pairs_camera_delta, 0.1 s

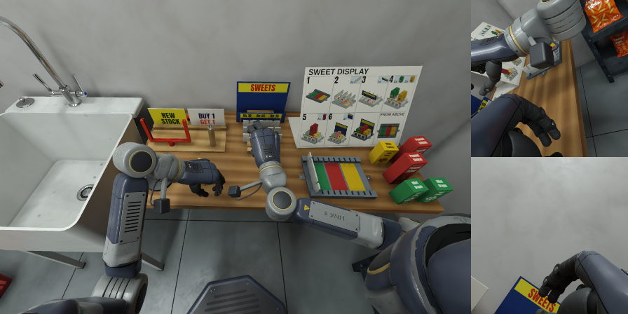R 53 -66 607, -13 -36 92, -8 -93 -37, 13, tips 15 33 125, 24 61 125, 7 61 125, -10 41 66, -22 39 59. L -72 101 568, 9 59 80, -94 32 -13, 14, tips 15 -32 124, 24 -61 126, 7 -60 125, -10 -40 66, -22 -40 59. Base. Camera 615, 0 -62 -78

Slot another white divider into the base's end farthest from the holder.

R: position x=+5 y=-4 z=+10 rotation rx=-4.1 ry=+1.0 rz=+0.5 grip=-1 thumb thumb_x=+0 thumb_y=+0 thumb_z=+0 index index_x=+0 index_y=+0 index_z=+1 middle middle_x=+0 middle_y=+0 middle_z=+0 ring ring_x=+0 ring_y=+0 ring_z=+0 little little_x=+0 little_y=+0 little_z=+0 | L: position x=+0 y=+0 z=+0 ring ring_x=+0 ring_y=+0 ring_z=+0 little little_x=+0 little_y=+0 little_z=+0 | base forward=+0 left=+0 turn_left=+0.0
